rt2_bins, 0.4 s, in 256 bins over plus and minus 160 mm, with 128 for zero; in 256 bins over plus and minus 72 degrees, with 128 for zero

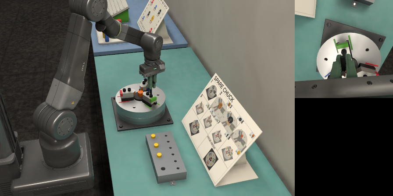R 490 270 203, 0 1 -100, -94 -34 0, 8. Base. Camera 195 -969 1051, 17 79 -59, 98 -22 0

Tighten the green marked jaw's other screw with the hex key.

0 126 127 128 128 127 89 255 128 128 128
